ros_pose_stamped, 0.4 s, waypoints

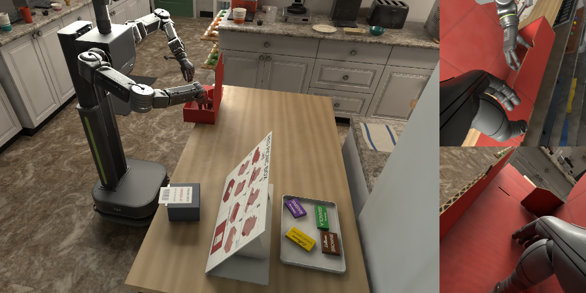R 530 -10 893, 1 1 -100, 14 99 1, 80, tips 12 -7 104, 18 86 105, 3 85 104, -11 86 102, -23 84 88. L 390 188 967, 13 -10 -99, -75 64 -17, 22, tips 13 -22 104, 20 -57 105, 5 -57 105, -8 -34 55, -18 -33 50. Base. Camera 847 -1320 1757, -13 76 -63, 98 19 3
right_pose: {position: {x: 0.5304, y: -0.0102, z: 0.8933}, orientation: {x: 0.068, y: 0.998, z: 0.006, w: 0.003}}
right_gripper: {position: 0.0800}
right_thumb: {thumb_x: 0.0119, thumb_y: -0.0071, thumb_z: 0.1042}
right_index: {index_x: 0.0175, index_y: 0.0857, index_z: 0.1054}
right_middle: {middle_x: 0.0026, middle_y: 0.0853, middle_z: 0.1042}
right_ring: {ring_x: -0.0108, ring_y: 0.0858, ring_z: 0.1025}
right_little: {little_x: -0.0233, little_y: 0.0842, little_z: 0.0878}
left_pose: {position: {x: 0.3905, y: 0.1883, z: 0.9673}, orientation: {x: -0.420, y: 0.904, z: -0.075, w: 0.038}}
left_gripper: {position: 0.0224}
left_thumb: {thumb_x: 0.0128, thumb_y: -0.0224, thumb_z: 0.1041}
left_index: {index_x: 0.0196, index_y: -0.0574, index_z: 0.1052}
left_middle: {middle_x: 0.0053, middle_y: -0.0575, middle_z: 0.1052}
left_ring: {ring_x: -0.0080, ring_y: -0.0339, ring_z: 0.0551}
left_little: {little_x: -0.0180, little_y: -0.0329, little_z: 0.0499}
base: {forward: 0.0000, left: 0.0000, turn_left: 0.000}

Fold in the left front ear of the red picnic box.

right_pose: {position: {x: 0.5304, y: -0.0106, z: 0.8865}, orientation: {x: 0.067, y: 0.998, z: -0.001, w: -0.001}}
right_thumb: {thumb_x: 0.0123, thumb_y: -0.0073, thumb_z: 0.1046}
right_index: {index_x: 0.0176, index_y: 0.0861, index_z: 0.1055}
right_middle: {middle_x: 0.0033, middle_y: 0.0855, middle_z: 0.1053}
right_ring: {ring_x: -0.0108, ring_y: 0.0853, ring_z: 0.1024}
right_little: {little_x: -0.0235, little_y: 0.0855, little_z: 0.0876}
left_pose: {position: {x: 0.3887, y: 0.1875, z: 0.9407}, orientation: {x: -0.426, y: 0.901, z: -0.076, w: 0.039}}
left_gripper: {position: 0.0248}
left_thumb: {thumb_x: 0.0128, thumb_y: -0.0205, thumb_z: 0.1044}
left_index: {index_x: 0.0195, index_y: -0.0584, index_z: 0.1052}
left_middle: {middle_x: 0.0051, middle_y: -0.0584, middle_z: 0.1056}
left_ring: {ring_x: -0.0079, ring_y: -0.0339, ring_z: 0.0552}
left_little: {little_x: -0.0180, little_y: -0.0330, little_z: 0.0501}
base: {forward: -0.0001, left: -0.0001, turn_left: 0.000}
